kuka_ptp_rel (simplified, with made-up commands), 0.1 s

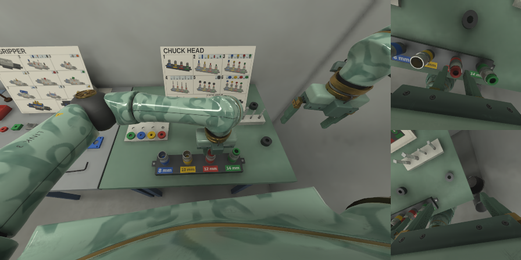R joints 112 88 -101 131 -125 115 -158, 322 -377 216, 0 -1 -100, -28 -96 1, 110. L joints 79 -3 -91 102 112 -114 138, 303 -91 111, 0 0 -100, -8 -100 0, 37. Torso joints 378. Base. Camera 122 -9 542, 54 -7 -84, -12 -99 0

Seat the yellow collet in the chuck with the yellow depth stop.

R: PTP_REL {A1 0.02, A2 -0.12, A3 0.02, A4 -0.04, A5 0.02, A6 0.05, A7 0.05}
L: PTP_REL {A1 0.71, A2 1.52, A3 0.70, A4 0.40, A5 0.89, A6 -0.31, A7 -1.08}
L: GRIP(40.0)
